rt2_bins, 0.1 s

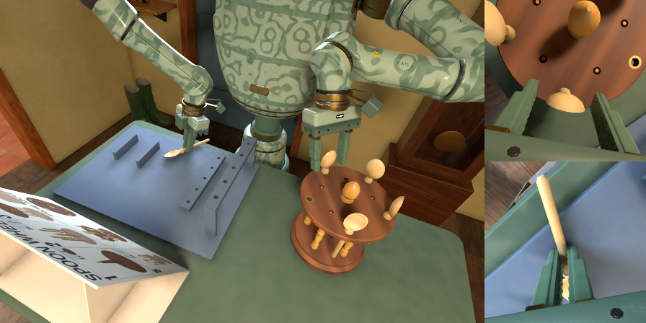R 304 -157 23, 18 -10 -98, 45 89 -1, 8. L 361 246 189, 24 25 -94, 72 -69 -1, 58. Camera 833 224 581, -68 -25 -69, -41 91 6

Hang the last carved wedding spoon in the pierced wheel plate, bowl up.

0 128 128 132 128 128 128 255 127 127 131 128 128 128 120
